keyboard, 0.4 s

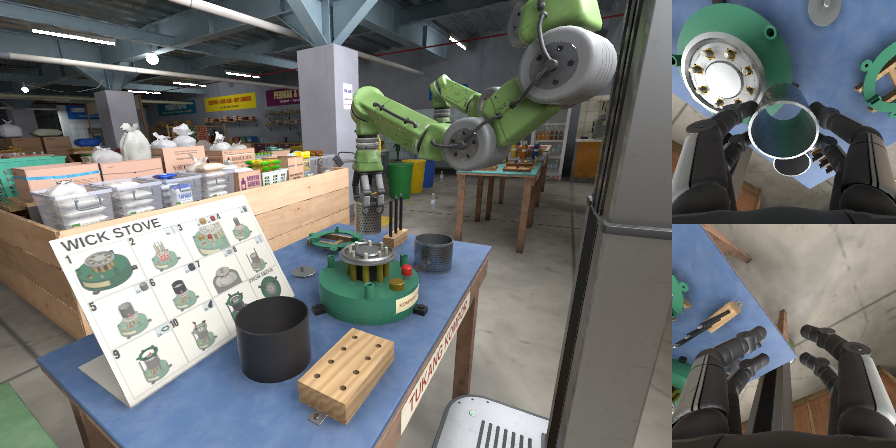R 397 127 1309, 0 100 -1, 91 1 41, 37, tips 18 -27 147, 18 26 147, -18 27 146, -18 -27 147. L 78 204 878, -1 100 2, -20 -2 98, 56, tips 19 35 146, 18 -36 146, -18 -38 146, -18 37 146. Base. Camera 1186, -1 28 96, 100 4 0

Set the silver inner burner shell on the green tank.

R> x1 L> a8 r22 s86 x15
